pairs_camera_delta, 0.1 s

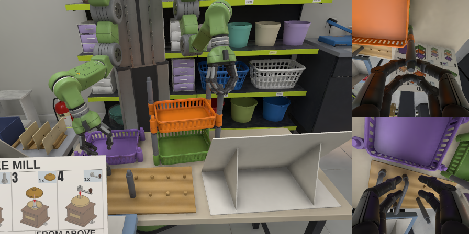R -275 111 831, 29 83 48, 89 -42 19, 34, tips 18 -25 146, 18 25 146, -18 25 147, -18 -25 147. L 164 -90 784, 10 98 17, 98 -12 16, 13, tips 19 15 145, 18 -14 145, -18 -5 144, -18 4 143. Base. Camera 613, -3 -87 -50

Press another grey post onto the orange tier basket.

R: position x=+0 y=+0 z=+0 grip=+1 thumb thumb_x=+0 thumb_y=+0 thumb_z=+0 index index_x=+0 index_y=+1 index_z=+0 middle middle_x=+0 middle_y=+1 middle_z=+0 ring ring_x=+0 ring_y=+0 ring_z=+0 | L: position x=+0 y=-1 z=-1 grip=-13 thumb thumb_x=+0 thumb_y=-26 thumb_z=-15 index index_x=+0 index_y=+39 index_z=-25 middle middle_x=+0 middle_y=+33 middle_z=-25 ring ring_x=+0 ring_y=-34 ring_z=-25 | base forward=+0 left=+0 turn_left=+0.0
